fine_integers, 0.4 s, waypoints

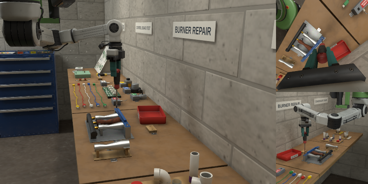R 718 240 242, 1 0 -100, 62 79 0, 31. Base. Camera 476 -1125 481, 25 94 -23, 97 -25 1
71831,24023,24190,10271,29630,-15,3092,0,0,0

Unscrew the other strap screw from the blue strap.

71976,24219,24276,22968,21372,65,20,-5,4,0
